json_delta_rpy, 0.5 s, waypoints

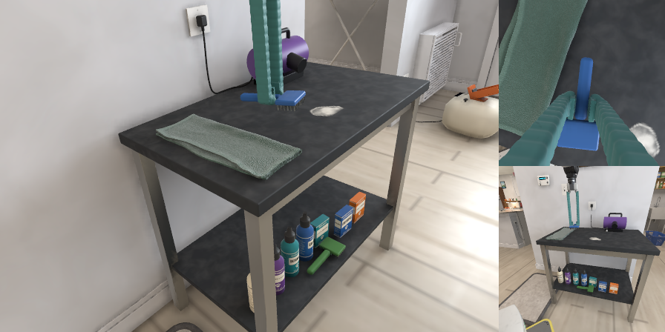R 705 522 888, 1 -2 -100, 86 -50 2, 23. Camera -186 582 1202, 86 1 -51, -3 -100 -7

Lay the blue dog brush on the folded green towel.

{"arm": {"position": {"x": -53.3, "y": 99.0, "z": -27.9}, "rotation": {"roll": 0.8, "pitch": 0.4, "yaw": -13.2}, "grip": 0.07}}
